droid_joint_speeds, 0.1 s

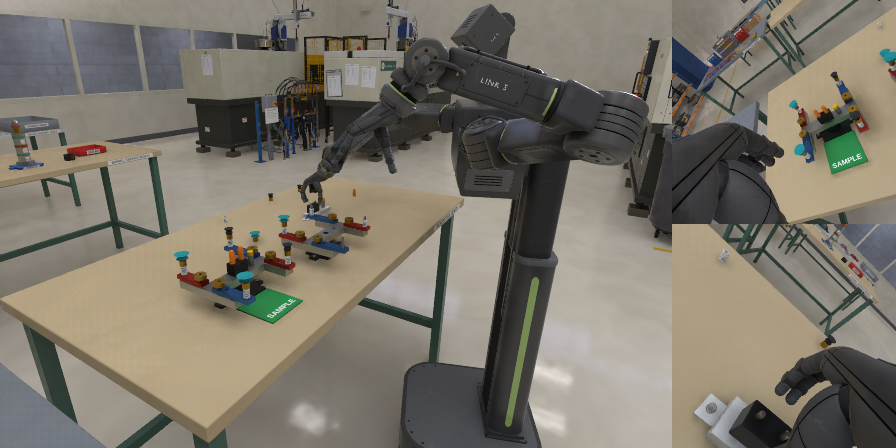R joints 93 39 -115 95 49 -63 95, 596 -193 61, 0 2 -100, 94 -35 0, 47, tips 13 9 105, 20 68 105, 5 69 105, -9 34 55, -18 33 50. L joints 67 122 -43 118 111 -70 5, 317 472 350, 0 0 -100, -100 0 0, 81, tips 13 10 103, 18 -89 104, 3 -89 105, -11 -90 102, -24 -88 86. Torso joints 744. Base. Camera 220 1203 521, 19 -91 -36, -98 -20 0

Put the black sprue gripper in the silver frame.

[-0.12, -0.04, -0.01, -0.09, -0.10, 0.06, 0.05, 0.52, 0.001, 0.013, 0.000, 0.000, -0.023, 0.000, 0.000, -0.025, 0.001, 0.000, 0.000, 0.000, 0.000, 0.000, 0.000, 0.00, 0.00, 0.00, 0.00, 0.00, 0.00, 0.00, 0.00, 0.000, 0.000, 0.000, 0.000, 0.000, 0.000, 0.000, 0.000, 0.000, 0.000, 0.000, 0.000, 0.000, 0.000, 0.000, 0.000, 0.000, 0.000, 0.00]
